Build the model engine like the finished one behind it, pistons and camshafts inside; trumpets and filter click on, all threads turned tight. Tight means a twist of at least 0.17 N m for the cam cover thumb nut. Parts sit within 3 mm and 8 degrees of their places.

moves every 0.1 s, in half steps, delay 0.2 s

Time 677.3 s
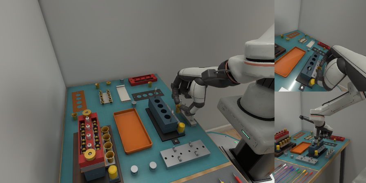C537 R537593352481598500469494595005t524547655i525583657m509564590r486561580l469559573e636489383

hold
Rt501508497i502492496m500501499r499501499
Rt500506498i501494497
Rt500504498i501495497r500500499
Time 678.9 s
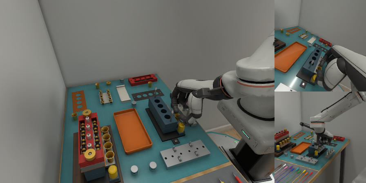C537 R538600352482598500469495595005t524547655i525583657m509563591r486560581l469559573e633489381

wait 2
R501502502t500507497i501493497
R501506502t501511496i502490495m500500501l501500501
R501510502t501512495i502488494l501500500
R501514502t502514494i503486493m500499500
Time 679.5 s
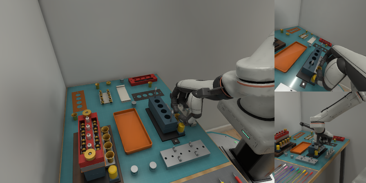C537 R538601352482598500469495595005t524547655i525583657m509564589r486561580l469560572e633489381

R501518502500500500500t502516493i503484492m500500499
R501524502t502518492i503482491
R501528502t502520491i503481490r499500499
R501530502t502520492
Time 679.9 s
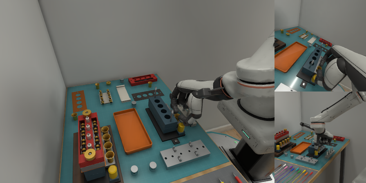C537 R538601352481598499469495595005t524547654i525583656m509564589r486561580l469559572e633489381

R501534502
R498500501502500499500
hold
hold
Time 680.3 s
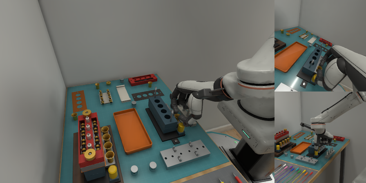C537 R538601352481598499469495595005t524547654i525583657m509564589r485561580l469559572e633489381

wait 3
R500500503
R500496503
hold
hold
Rt502515493i503486492
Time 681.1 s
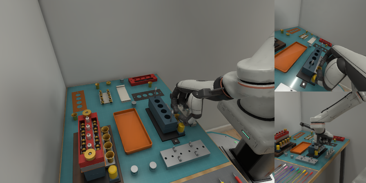C537 R538601352481598500469494595005t524547655i525582658m509564589r485561580l469559572e633489381

Rt501505498i501495498
Rt500499500i500501500l500500501
Rt500498500i500502500l500500501
Rt500498500i500503500l501500500
R501498502t500497500i499503500l501500500
Rt500493500i499508500m500498507r501497504l501497504
Ri499508499m500499508r501495506l500498504
R501500502t500497499m500500508r500498508l501498507
